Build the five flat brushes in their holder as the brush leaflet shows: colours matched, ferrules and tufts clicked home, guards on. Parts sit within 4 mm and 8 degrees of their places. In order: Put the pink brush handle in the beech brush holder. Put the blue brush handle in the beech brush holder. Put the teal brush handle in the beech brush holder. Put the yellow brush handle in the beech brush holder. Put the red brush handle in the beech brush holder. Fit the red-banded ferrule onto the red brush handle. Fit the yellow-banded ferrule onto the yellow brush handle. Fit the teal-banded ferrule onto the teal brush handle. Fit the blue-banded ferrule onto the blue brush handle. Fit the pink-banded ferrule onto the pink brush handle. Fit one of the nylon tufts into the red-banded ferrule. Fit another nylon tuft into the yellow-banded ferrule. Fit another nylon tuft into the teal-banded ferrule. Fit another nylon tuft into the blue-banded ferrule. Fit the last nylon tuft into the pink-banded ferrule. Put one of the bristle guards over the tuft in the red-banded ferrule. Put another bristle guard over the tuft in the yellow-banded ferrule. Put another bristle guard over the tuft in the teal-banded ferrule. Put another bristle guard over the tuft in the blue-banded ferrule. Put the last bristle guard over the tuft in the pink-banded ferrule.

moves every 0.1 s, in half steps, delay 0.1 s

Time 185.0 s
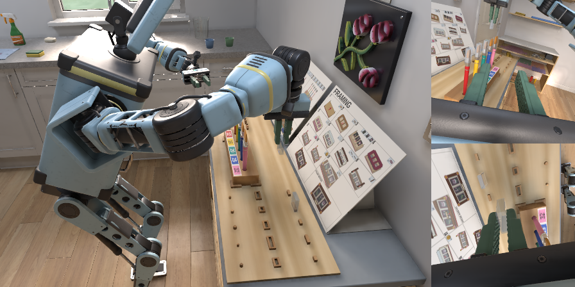C534 R539617432499600500400499493012e483575382 L485623543532496405405499468036e407604638

R455500595
R455498595
R455500595
R456500593
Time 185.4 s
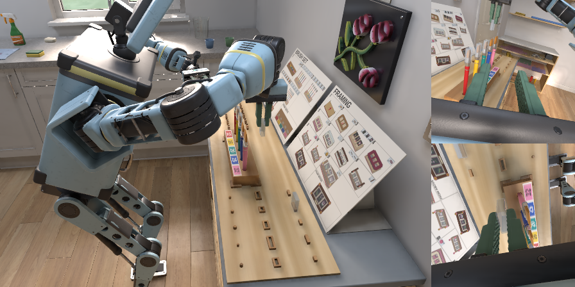C534 R529617453499600500400499493012e488572391 L485624543532496405405499468036e407604638

R461504582e514482545
R467506567
R477508547
R486510529
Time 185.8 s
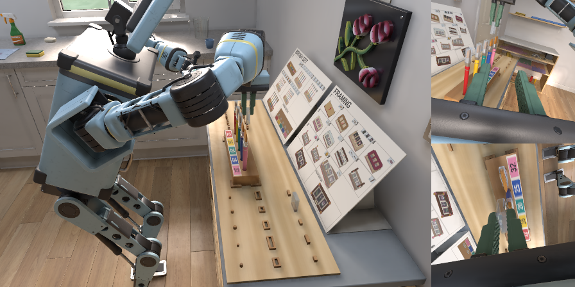C534 R521618470499600500400499493012e491569401 L485624543532496405405499468036e407604638

R494508513
hold
hold
hold
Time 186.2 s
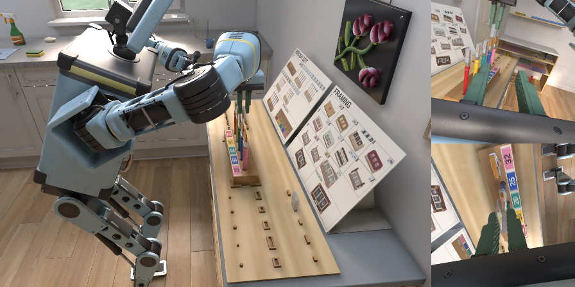C534 R520619473499600501400499493012e491569402 L485624543532496405405499468036e407604638

R502506501498498503500
R503514502496498507500
R503522502495500508500
R503524502495500508500
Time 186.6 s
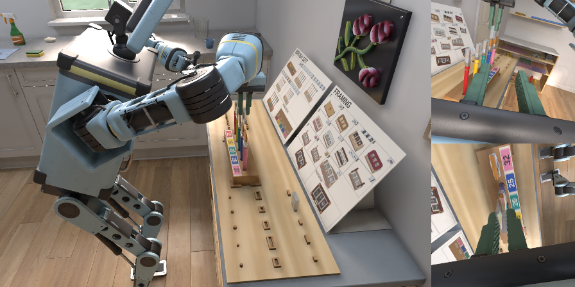C534 R521622473495600498400494492012e493571404 L485624543532496405405499468036e407604638

R503524502496500507500
R503524502496500507500
R502518501495500504500
R501512503496500502500
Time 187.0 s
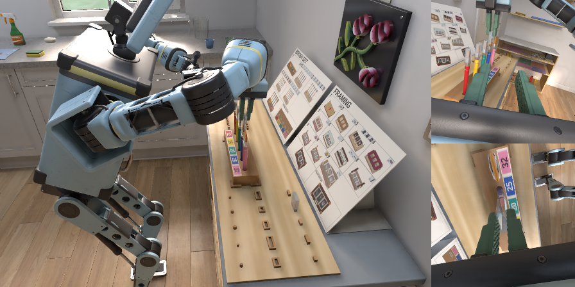C534 R521627473490599494401489492012e495573407 L485624543532496405405499468036e407604638

R501506503498500503500
R500504500498502503500
R502504501494502506500
R503506502490500508500
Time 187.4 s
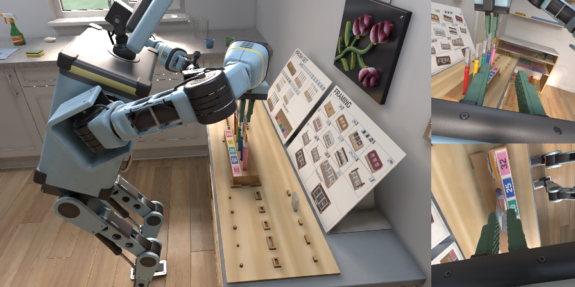C534 R521628474486599492401486493012e496574409 L485624543532496405405499468036e407604638

R500506500496500502500
R498506496507500493500
R494506494514498485500
R493508493516498482500
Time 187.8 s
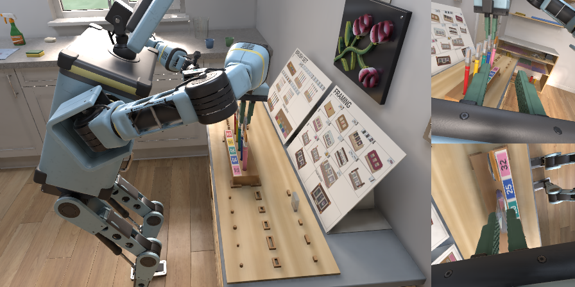C534 R521630473490599494401490492012e495575406 L485624543532496405405499468036e407604638

R495510497513500484500
R498510499507500490500e490494479
R500506500503500495500e494494491
hold
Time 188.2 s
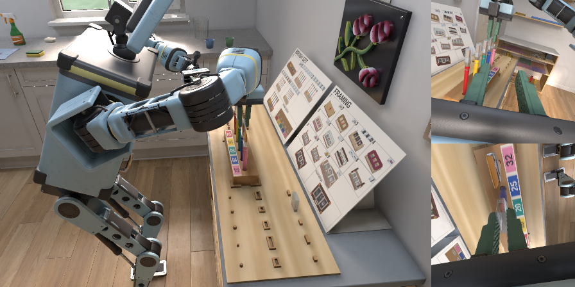C534 R520631473499600501400499492012e493574401 L485624543532496405405499468036e407604638

hold
hold
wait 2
R500502500500500500521
hold
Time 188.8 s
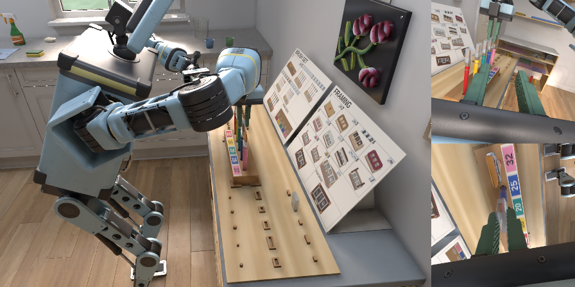C534 R520631473499600501400499492017e493574401 L485624543532496405405499468036e407604638

R500500500
hold
R501488498
R503468495
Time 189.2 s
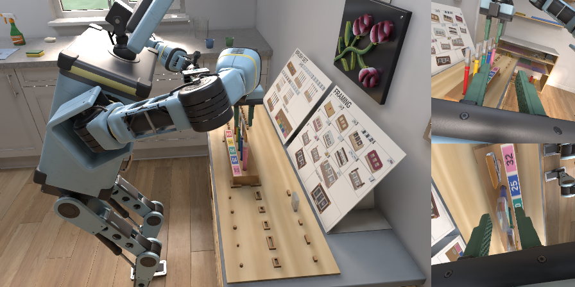C534 R520630473499600501400499492033e493574401 L485624543532496405405499468036e407604638

R517462478
R538474448
R551488428
R557498420
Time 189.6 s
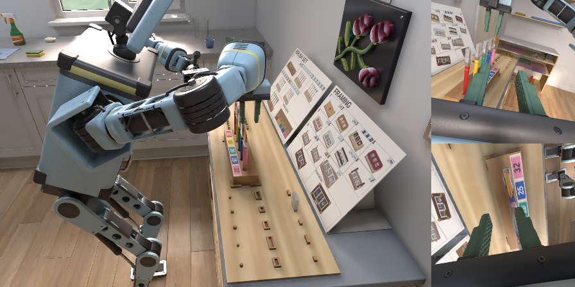C534 R527624463499600501400499492033e490574395 L485624543532496405405499468036e407604638

R559500419e488514466
R558500421e489506474
R558502421
R558506421
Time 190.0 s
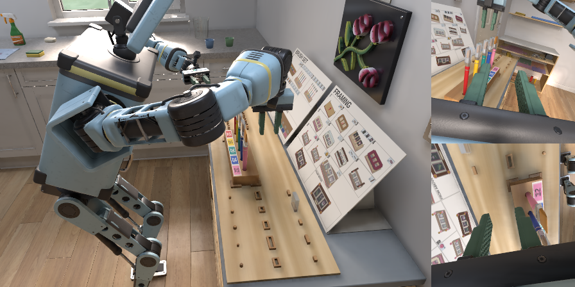C534 R540625445499600501400499492033e488577388 L485623543532496405405499468036e407604638

R556520424
R554538428
R545556438
R536574452
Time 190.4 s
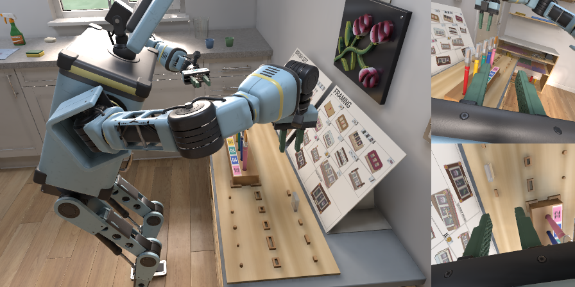C534 R551633429499600501400499492033e488583385 L485624543532496405405499468036e407604638

R526586464
R518590476
R511586486e507534497
R504576493e506528499
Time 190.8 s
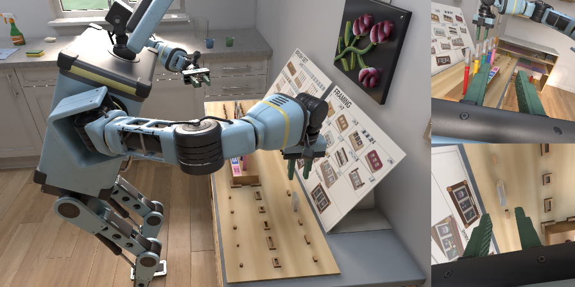C534 R556652422499600500400499492033e490592384 L485624543532496405405499468036e407604638

R501556498e503520499
R501536498
R500524500
hold
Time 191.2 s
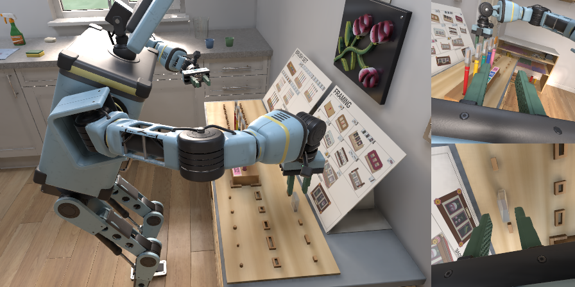C534 R556662422499600500400499492033e490595384 L485624543532496405405499468036e407604638

hold
hold
R500512500
R500526500
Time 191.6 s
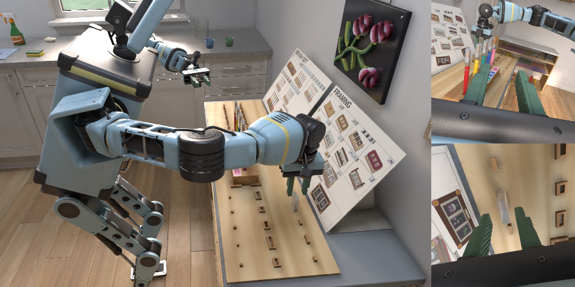C534 R556663422499600500400499492033e490596384 L485624543532496405405499468036e407604638

R498528499
R500520500
R500514500
R500508500
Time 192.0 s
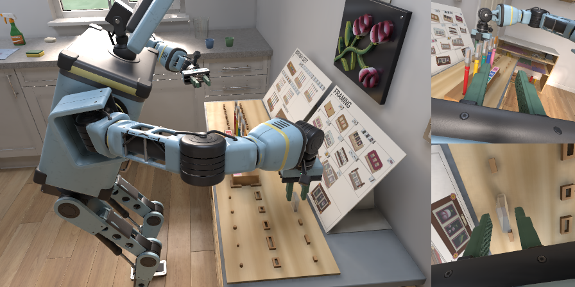C534 R556668422499600500400499492033e491598384 L485624543532496405405499468036e407604638

hold
hold
R500500500500500500467
hold
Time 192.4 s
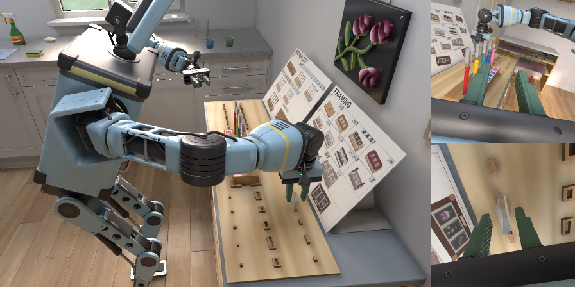C534 R556668422499600500400499492024e491598384 L485624543532496405405499468036e407604638

hold
hold
hold
hold
R500488500
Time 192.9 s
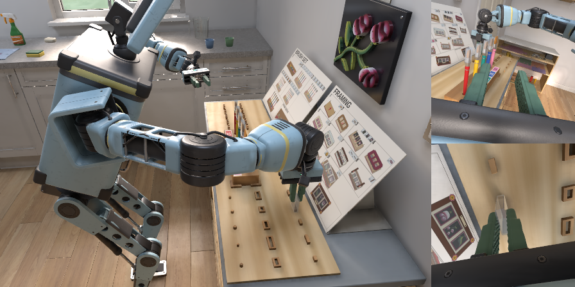C534 R556668422499600500400499492012e491598384 L485624543532496405405499468036e407604638

R500464500
R499436502
R498410503
R494396506
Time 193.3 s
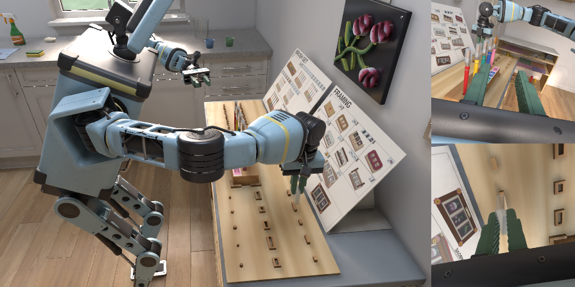C534 R556658422499600500400499492012e490595384 L485624543532496405405499468036e407604638

R490394508e492452505
R486398515e493452507
R479400522e493452510
R468408532e492456509
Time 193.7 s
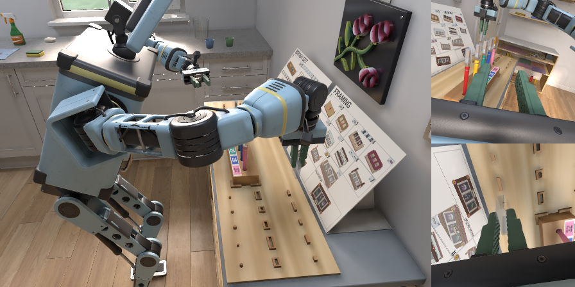C534 R552632426499600501400499492012e488582385 L485624543532496405405499468036e407604638

R456418543e490460508
R444434557
R435460568
R429482573
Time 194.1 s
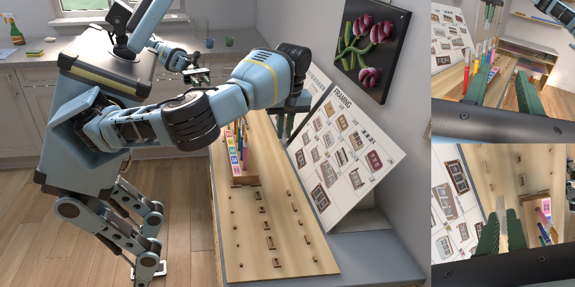C534 R541617438500600500400500492012e486575386 L485624543532496405405499468036e407604638

R426496574
R429502569
R438504562e502482516
R452502548
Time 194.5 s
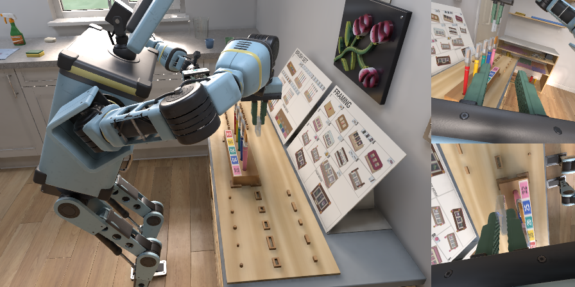C534 R526617453500600500400500492012e486572388 L485623543532496405405499468036e407604638

R469500533
R484502518
R493502507
hold
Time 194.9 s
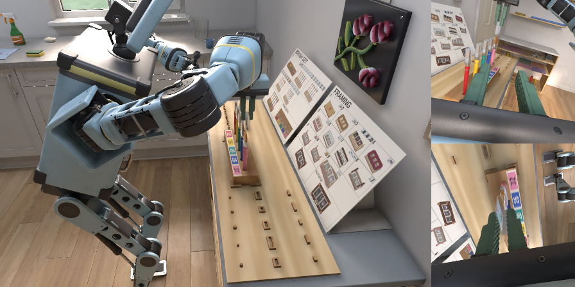C534 R521617458499600501400499492012e486570390 L485624543532496405405499468036e407604638

R500500500
hold
R502504501499500502500
R502510501497500505500
R502520501495500508500
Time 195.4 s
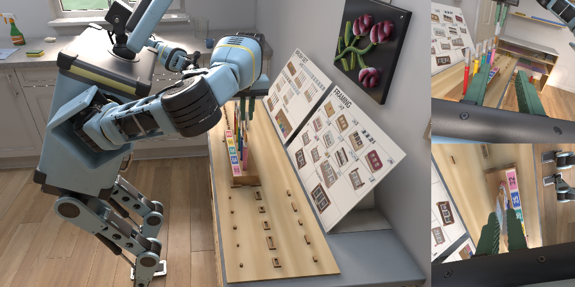C534 R521618458497600500400497492012e487571391 L485624543532496405405499468036e407604638

R503526502495500508500
R503530502496500507500
R503530502497500505500
R502524504497500505500
